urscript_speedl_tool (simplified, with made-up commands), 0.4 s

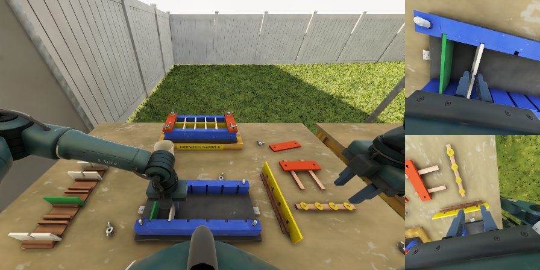R 366 318 182, 0 100 1, 0 1 -100, 36. L -102 473 215, 0 100 0, 100 0 -2, 17. Base. Head 0 38. Camera 534, 0 62 79, 100 0 0

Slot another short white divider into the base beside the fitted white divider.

right: speedl(in_tool([0.000, 0.000, 0.000, 0.00, 0.00, 0.00]), a=5)
right: rq_move(171)
left: speedl(in_tool([0.000, 0.001, -0.025, 0.00, 0.00, 0.00]), a=5)
left: rq_move(215)
set_base([0.000, 0.000, 0.000])
set_head([0.00, 0.00])
